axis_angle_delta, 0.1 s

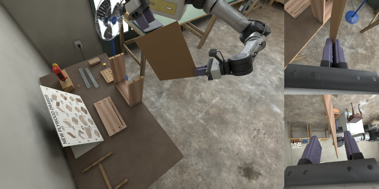R 521 78 1387, 0 65 -76, -100 0 1, 50. L 520 368 1223, 0 -77 -64, -100 0 0, 4. Base. Camera 1050 284 1700, -50 -19 -85, -43 90 5

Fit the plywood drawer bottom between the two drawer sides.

right position: 0.0 0.8 -0.6; rotation: -0.62 -0.79 0.00 0.6
left position: 0.0 0.0 0.1; rotation: -1.00 -0.03 0.00 0.7; gripper: 0.0
base: 0.0 0.0 0.0
